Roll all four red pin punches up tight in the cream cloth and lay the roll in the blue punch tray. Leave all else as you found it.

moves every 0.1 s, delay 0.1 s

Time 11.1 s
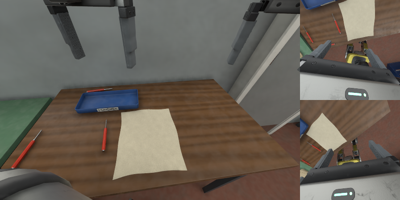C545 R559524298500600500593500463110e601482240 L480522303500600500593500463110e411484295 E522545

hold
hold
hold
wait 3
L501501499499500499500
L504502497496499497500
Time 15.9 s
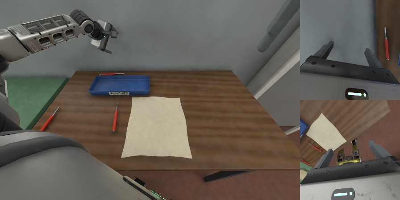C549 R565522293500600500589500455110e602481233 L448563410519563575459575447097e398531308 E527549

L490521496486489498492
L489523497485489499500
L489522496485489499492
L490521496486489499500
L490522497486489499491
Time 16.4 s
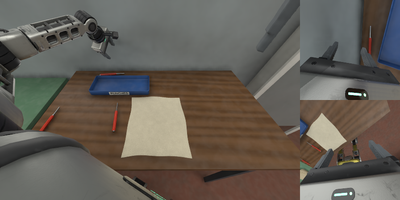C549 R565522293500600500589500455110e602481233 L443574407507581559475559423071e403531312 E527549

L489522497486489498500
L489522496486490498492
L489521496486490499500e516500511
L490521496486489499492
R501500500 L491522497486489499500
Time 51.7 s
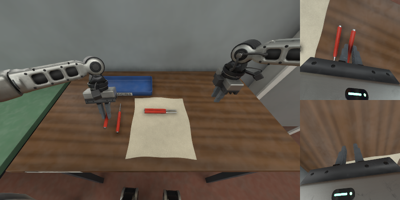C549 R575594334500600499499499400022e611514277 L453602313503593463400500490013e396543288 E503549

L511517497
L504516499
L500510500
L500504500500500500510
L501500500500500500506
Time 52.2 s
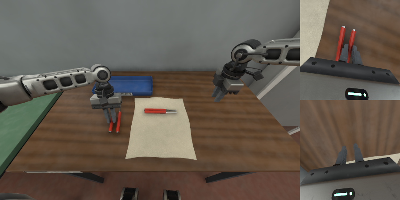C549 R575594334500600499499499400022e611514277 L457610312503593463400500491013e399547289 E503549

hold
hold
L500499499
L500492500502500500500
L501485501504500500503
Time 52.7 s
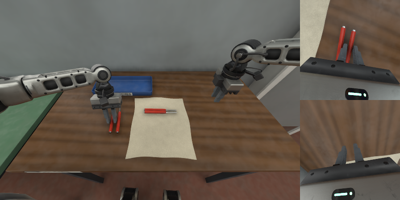C549 R575594334500600499499499400022e611514277 L457609312503593463400500491019e399547290 E503549

L503489501510500501500
L505497500515500502513
L506501500518500502500
L506500501518500501512
L505500501515500501500
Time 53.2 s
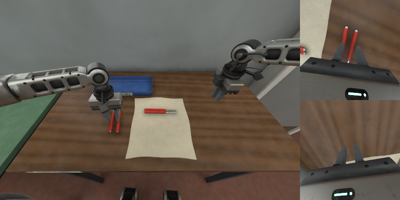C549 R575594334500600499499499400022e611514277 L459606313501599486400500491046e396544288 E503549

L504500500511500501507e497495499
L502500500506500500500e498497499
L500501500
L499505500500500500500
L500510500
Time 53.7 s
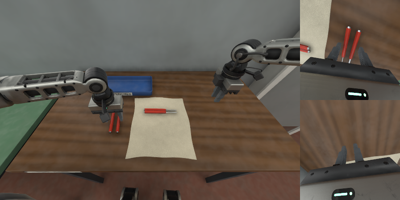C549 R575594334500600499499499400022e611514277 L461606313500600500400500491054e394543286 E503549

L500512500
L500511500
L500506500
hold
hold
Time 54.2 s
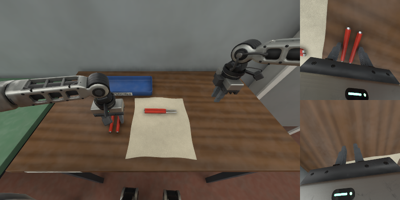C549 R575594334500600499499499400022e611514277 L461611313500600500400500491054e394545286 E503549

L500500500500500500486
hold
hold
hold
L500500500500500500491
hold
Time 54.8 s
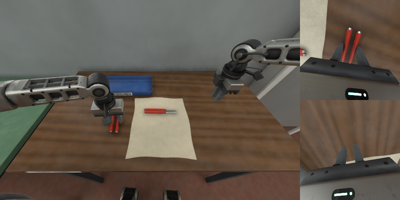C549 R575594334500600499499499400022e611514277 L461611313500600500400500491040e394545286 E503549

hold
hold
L500500500500500500469
hold
hold
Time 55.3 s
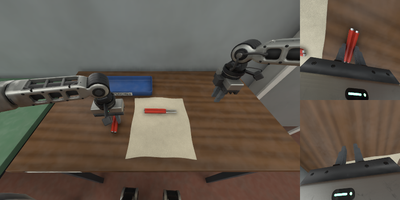C549 R575594334500600499499499400022e611514277 L461611313500600500400500491026e394545286 E503549

hold
hold
hold
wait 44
L500494500
L500482500
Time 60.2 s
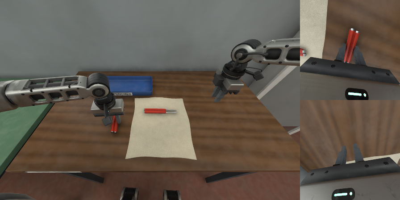C549 R575594334500600499499499400022e611514277 L461611313500600500400500491026e394545286 E503549

L506478502501496500500
L516485504500489500500
L523494505500484500500
R500500500 L525497507500481500500
L525498506500481500500
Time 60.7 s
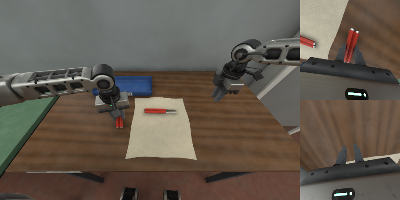C549 R575594334500600499499499400022e611514276 L467604314500600500403500475026e398544290 E503549

L525499506500481500500
L525499506500481500500
L525499507500481500500
L525498507501481500500
L525499506501481500500e522500511
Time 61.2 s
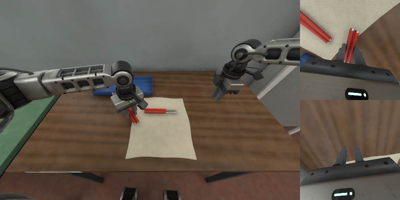C549 R575594334500600499499499400022e611514277 L481603318500600499418500442026e410547297 E503549

L525499506500482500500
L525498507500482500500
L525498507500481500500
L525499506500481500500
L525499506501481500500
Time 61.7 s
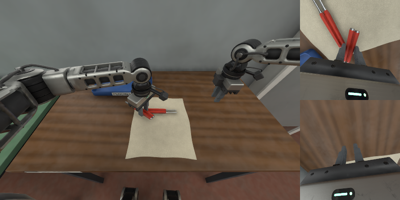C549 R575594334500600499499499400022e611514277 L494603321500600499443499418026e423548303 E503549

L525499506501481500500
L525499506500482500500
L525498506500482500500
L525498506500481500500
L525499506500481500500
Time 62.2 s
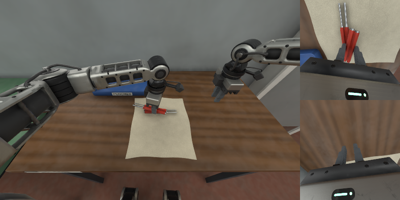C549 R575594334500600499499499400022e611514276 L507603325500600500474500403026e437549305 E503549

L523499506501483500500
L518499505501487499500
L512499503500491499500
L505499501
hold
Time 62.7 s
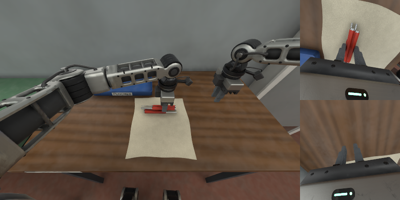C549 R575594334500600499499499400022e611514276 L517603327500600500499500400026e448550305 E503549

hold
hold
hold
hold
L500504500
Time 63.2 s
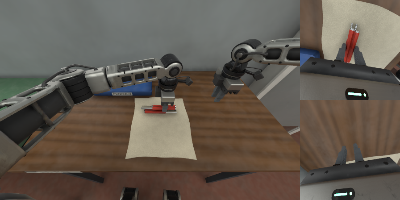C549 R575594334500600499499499400022e611514276 L517603327500600500499500400026e448550305 E503549

L500508500
L500510500
L500509500
L500505500
L500501500500500500510
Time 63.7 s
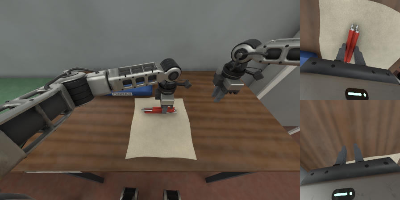C549 R575594334500600499499499400022e611514276 L517607327500600500499500400026e448552305 E503549

L500500500500500500508
hold
hold
R498500501 L500498500
R489502504 L499489500
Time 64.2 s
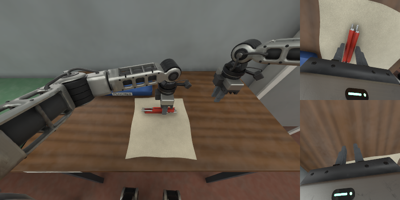C549 R575594334500600499499499400022e611514277 L517607327500600500499500400034e448552305 E503549

R477503507 L497479502
R464505511 L487475511
R456506514 L475477520
R452507516 L467485526e477487503
R452507516 L464495529500500500493e476491501
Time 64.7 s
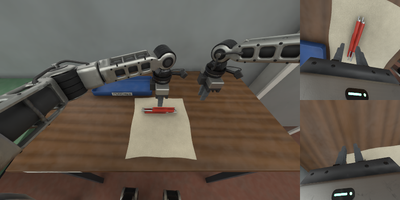C549 R559596339500600499499499400022e603515285 L510597333500600500499500400034e444548306 E503549

R452508515 L463504530
R454509514 L465510528500500500495
R463511511e467505516 L473514521
R474511508501500500500e476507511 L483515513
R487507505e488505505 L492510506
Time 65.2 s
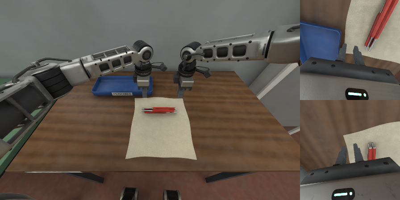C549 R536601346500600499499499400022e584519297 L493600346501600499499499400022e434546306 E503549

hold
hold
L500499500
hold
hold
R500508501 L500509500
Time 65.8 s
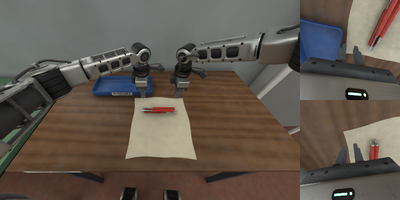C549 R534602347500600500499500400022e580520299 L491602347500600500499500400022e433547305 E503549

R500517502 L500517500
R500520501 L501520500
R500516501 L501515501
R500511501 L500512500
R500509500 L500509500
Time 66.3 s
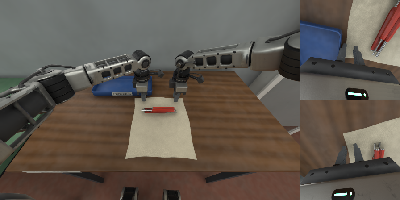C549 R534610347500600500499500400022e579524299 L492609347500600500499500400022e434550305 E503549

R500505500 L500505500
hold
R500503499 L500502499
R500503497500500500495 L500502498500500500493
L499502497
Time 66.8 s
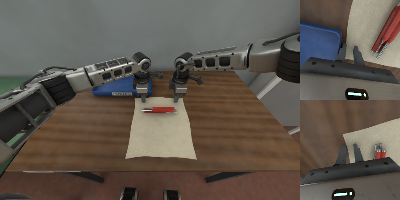C549 R534611347500600500499500400022e579525300 L492611347500600500499500400022e434551304 E503549

R500503497500500500494 L499502497499500501492
R500503497 L499502497
R500503497500500500496 L500502497500500500497
R501503496 L499502496
R501503496500500500503 L499502496500500500504
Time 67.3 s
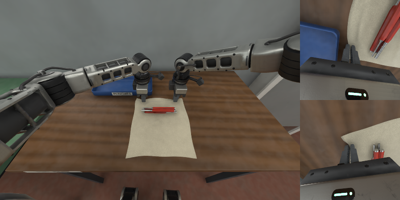C549 R534611346500600500499500400006e579525300 L492611346500600501499501400005e433551304 E503549

hold
hold
hold
R501503498499500500495 L500502499499500500495
hold
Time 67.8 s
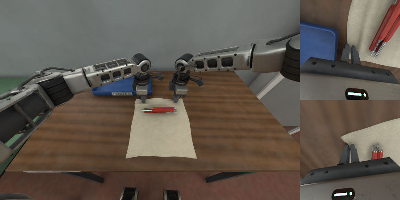C549 R534611345500600501499501400007e580524299 L492611345500600501499501400007e432551304 E503549

hold
hold
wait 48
L500494502
L500486505500500500522
L500481507500500500500
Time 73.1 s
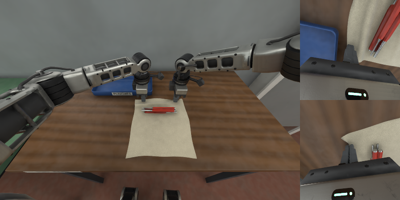C549 R534611345499600500499500400002e580524299 L492609346500600500499500400000e432551304 E503549

L500483505
L500490503
L500496502
hold
hold
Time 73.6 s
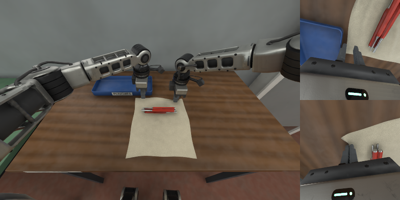C549 R534611345499600500499500400002e580524299 L492603348500600500499500400022e433548305 E503549

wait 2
L500508499
L500515498
L500516499e501504499
L501513500
L500511500
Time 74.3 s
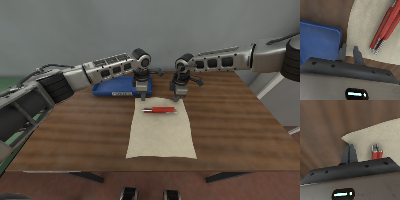C549 R534611345499600500499500400002e580524299 L492608347500600500499500400022e433550305 E503549

L500510500
L500505500
hold
L500503499
L500503498500500500493
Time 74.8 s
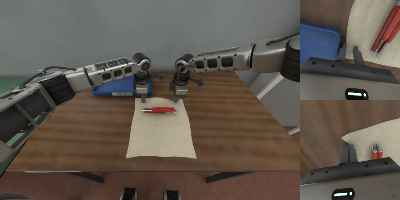C549 R534611345499600500499500400002e580524299 L492611347500600500499500400022e434551304 E503549

L500503497
L499503497499500500496
L499503497
L499503497499500500497
L499503496
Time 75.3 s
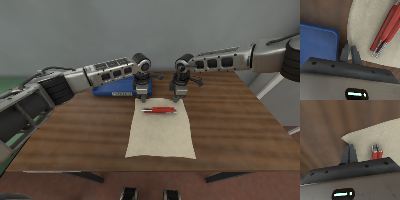C549 R534611345499600500499500400002e580524299 L492611346500600500498500400011e433551304 E503549

L500503495
L500503496
hold
hold
L500503499500500501495
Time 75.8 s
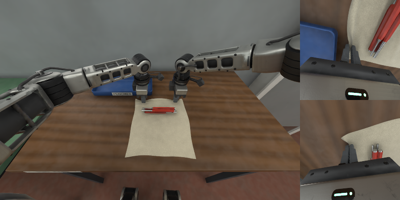C549 R534611345499600500499500400002e580524299 L492611345501600500498500400007e432551304 E503549

hold
hold
L500503499499500500500
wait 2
R500492494 L499492495
R500481488 L500481490
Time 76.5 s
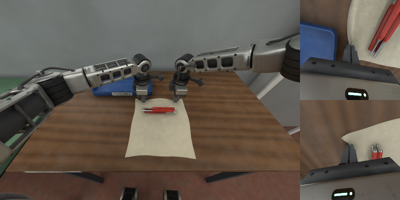C549 R534611345499600500499500400002e580524299 L492611345500600500499500400002e432551304 E503549

R500473482 L500472484
R500474476 L500473478
R499481472 L500481474
R499490469 L500490471
R499502469e508490494 L500502471
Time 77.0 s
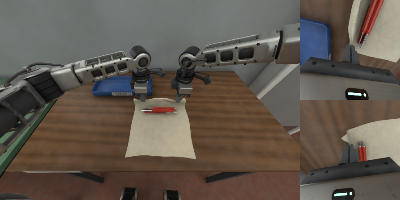C549 R534599333500600500499500400002e588514294 L492599334500600500499500400002e426548303 E503549

R499510472e504496497 L500510474
R499513478 L500514480
R500511484 L500512486e495504497
R500507491 L500507492
R500503497500500500510 L500502497500500500510
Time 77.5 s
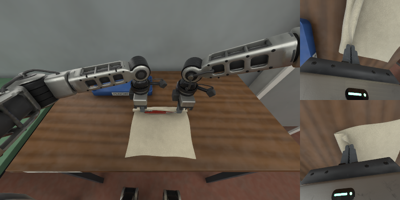C549 R533603322500600500499500400002e590514293 L492603323500600500499500400002e423551302 E503549

hold
hold
hold
R500498500 L500498499
R500488496 L500488496
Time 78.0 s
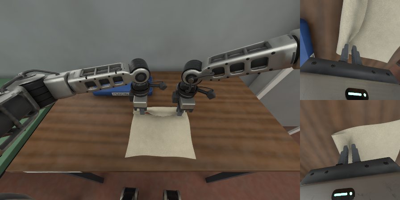C549 R533604321500600500499500400012e590514293 L492604322500600500499500400012e423551301 E503549

R500478489 L500478489
R500482472 L499482471
R499493455 L499493454
R499500446 L498501445
R500503445e503494495 L499504444
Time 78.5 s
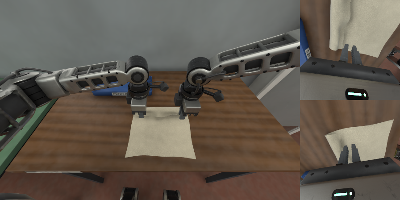C549 R533598310500600500499500400012e594509290 L491597311500600500499500400012e420550301 E503549

R500508446e500497499 L498508445
R500511448499500500510e495502503 L499511447499500500510
R500512456e495507505 L499511455
R500509468 L499509466
R500505482 L499506481
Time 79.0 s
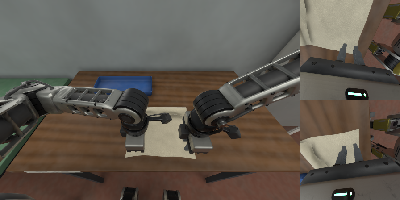C549 R533602282500600500499500400022e594509290 L491601283500600500499500400022e421557299 E503549

hold
L500500500500500500500
hold
hold
hold
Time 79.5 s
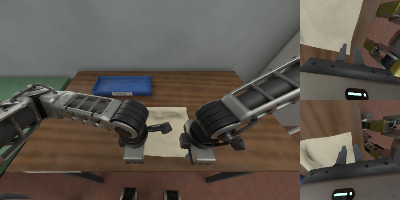C549 R533603278500600500499500400022e594510290 L491602278500600500499500400022e422559298 E503549

R500509501 L500509501
R500517502e499518505 L500517503
R500518501e501523504 L500518503
R500513501e501518502 L500514502
R500510500e501514501 L500511500
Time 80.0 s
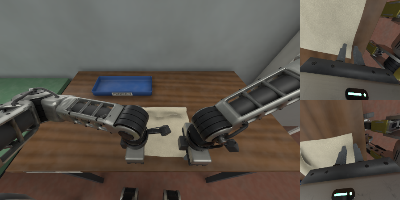C549 R533609278500600499499499400022e594516292 L491609279500600500499500400022e421561297 E503549

R500509500e499510501 L500508500
L500505500
hold
R500503501500500500500 L500502501
R500503502500500500493e503509499 L501502502499500500495
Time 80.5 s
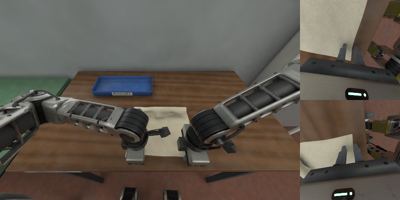C549 R533611279500600500499500400022e594519292 L491611280500600500499500400022e421562296 E503549

R500503503 L501502503
R501503504500500500495 L500502503500500500495
R501503504 L500503503
R501503504500500500497 L500502503500500501496
R501503504 L500502504
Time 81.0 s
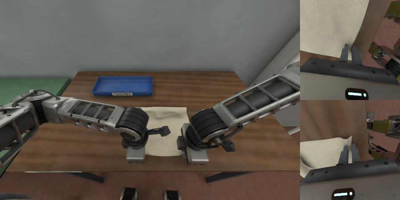C549 R533611280500600500499500400006e595521292 L491611281500600501499501400006e421562296 E503549

R501503504500500500503 L499502504499500500503
R500503504
hold
hold
R501503501500500500495 L500503501500500500495
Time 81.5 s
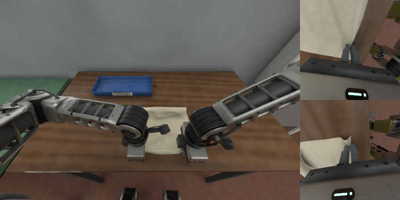C549 R533611281500600500499500400008e595521292 L491611282500600500498500400008e420562296 E503549

hold
hold
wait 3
R500491506 L500490506
R500477512 L500477512
R500464521 L500464521
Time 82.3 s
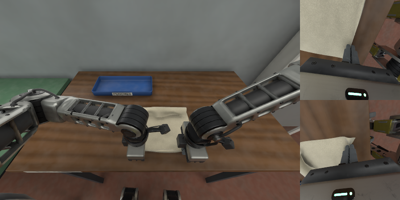C549 R533610282500600500499500400002e595520291 L491610283501600500498500400002e420561297 E503549

R501460529 L500460528
R501467540 L501466539
R501477547e498488497 L501477547
R500486552e493494503 L501486552
R500490554e489499507 L501490553
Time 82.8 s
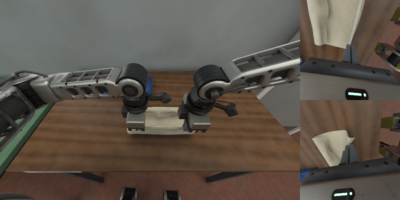C549 R533593299500600500499500400002e598509287 L491593300500600500498500400002e420550301 E503549

R501494555 L501494554
R501497555500500500500 L501497555
R500501555 L502501555
R500505555 L502504554
R501509554 L502509553e521493507
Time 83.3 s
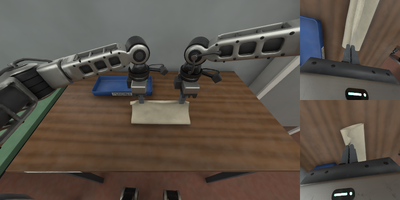C549 R533590328500600499499499400002e591512292 L492590328500600499499499400002e425545304 E503549

R501513552 L501513551
R501516545 L501516545
R500516537 L501517537
R500516528 L501516528
R500514520 L501514520
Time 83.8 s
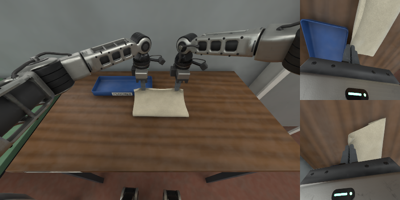C549 R534596353500600499499499400002e578522300 L492596353500600499499499400002e437543307 E503549

R500509506 L501510506
R500503495 L500505494
R501501493 L500501492
R500500497500500500510 L500500496500500500510
hold
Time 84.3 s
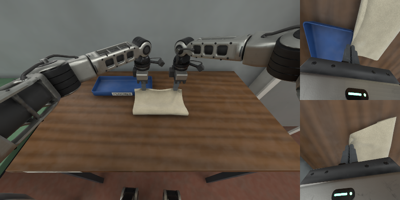C549 R534600356500600500499500400002e575525301 L492600356500600500498500400002e439545307 E503549

R500500500
hold
R500499499 L500498499
R501489497 L499489497
R502480491e509482496 L498480491500500500503
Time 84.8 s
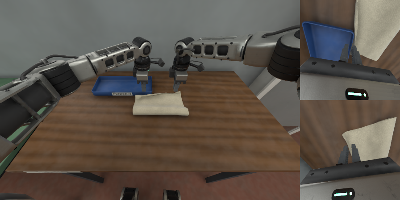C549 R534600356500600499499499400012e575525301 L492600356500600500498500400012e439545307 E503549

R505485474500500500503 L494485475
R509498458500500500523 L489498460500500500520e465505493
R511506451 L487507452e463509490
R511508451500500500533 L487509451499500501533e468509489
R510507458 L489508459
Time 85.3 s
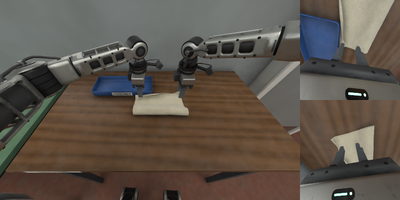C549 R538596338500600500499500400049e591516293 L488596338500600501498501400049e423546303 E503549

R507506469 L492506470
R504503484 L496504483
hold
R500500500 L500501499
hold
